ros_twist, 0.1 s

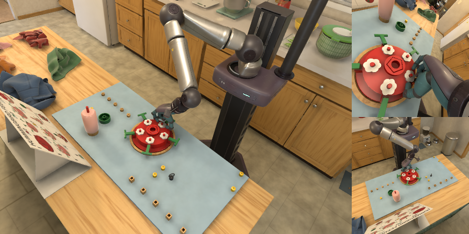R 423 -146 50, 9 4 -100, 0 -100 -4, 27, tips 16 18 107, 16 75 107, 6 44 68, -10 42 61, -22 40 54. Base. Camera 987 322 843, -58 -41 -71, -64 76 9

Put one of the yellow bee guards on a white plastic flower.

twist: {linear: {x: 0.020, y: 0.010, z: 0.090}, angular: {x: 0.00, y: 0.00, z: 0.00}}
gripper: {position: 0.027}
thumb: {thumb_x: 0.000, thumb_y: 0.000, thumb_z: 0.000}
index: {index_x: 0.000, index_y: 0.000, index_z: 0.000}
middle: {middle_x: 0.000, middle_y: 0.000, middle_z: 0.000}
ring: {ring_x: 0.000, ring_y: 0.000, ring_z: 0.000}
little: {little_x: 0.000, little_y: 0.000, little_z: 0.000}
cmd_vel: {linear: {x: 0.000, y: 0.000}, angular: {z: 0.00}}
